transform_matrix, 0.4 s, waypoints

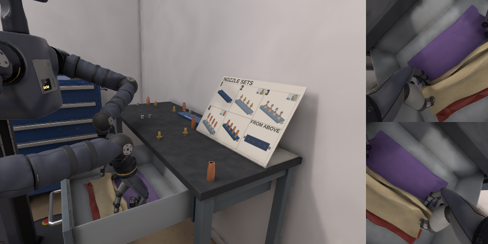R 409 -272 688, -42 -17 -89, 83 34 -45, 35, tips 15 22 124, 24 72 125, 6 72 125, -10 40 66, -21 39 59. L 323 -60 687, -42 -17 -89, -83 -33 45, 34, tips 15 -22 124, 24 -71 126, 6 -71 125, -10 -40 66, -21 -39 60. Base. Camera 496 -831 1147, 15 94 -30, 99 -14 3
right matrix: -0.375 0.828 -0.417 0.409 0.927 0.335 -0.167 -0.272 0.001 -0.449 -0.893 0.688; gripper: 0.035; thumb: 0.015 0.022 0.124; index: 0.024 0.072 0.125; middle: 0.006 0.072 0.125; ring: -0.010 0.040 0.066; little: -0.021 0.039 0.059
left matrix: 0.371 -0.828 -0.421 0.323 -0.929 -0.329 -0.173 -0.060 0.005 0.455 -0.891 0.687; gripper: 0.034; thumb: 0.015 -0.022 0.124; index: 0.024 -0.071 0.126; middle: 0.006 -0.071 0.125; ring: -0.010 -0.040 0.066; little: -0.021 -0.039 0.060
base: 0.000 0.000 0.000

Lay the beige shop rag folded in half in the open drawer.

right matrix: -0.375 0.828 -0.417 0.409 0.927 0.335 -0.168 -0.272 0.001 -0.449 -0.893 0.688; thumb: 0.015 0.022 0.125; index: 0.024 0.071 0.126
left matrix: 0.371 -0.828 -0.420 0.323 -0.929 -0.328 -0.173 -0.060 0.005 0.455 -0.891 0.689; index: 0.024 -0.072 0.126; middle: 0.006 -0.072 0.126; ring: -0.010 -0.040 0.065; little: -0.021 -0.039 0.059
